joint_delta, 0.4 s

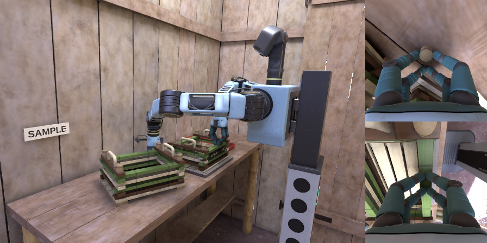R joints 104 24 -102 127 -84 78 102, 299 -26 121, 0 0 -100, -100 1 0, 1, tips 19 -9 131, 19 8 131, -19 8 131, -19 -7 131. L joints 91 29 -112 73 -83 70 -4, 556 178 17, 0 0 -100, 70 -71 0, 20, tips 18 18 130, 19 -18 131, -19 -6 131, -19 7 130. Torso joints 639. Base. Camera -173 1026 437, 54 -82 -19, -83 -56 4

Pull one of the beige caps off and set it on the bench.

R500500500500500500500499t500505499i500492498m500493498r500508498 L499499500501499499501522t500511500i500489500m500480500r500519500 B500500500
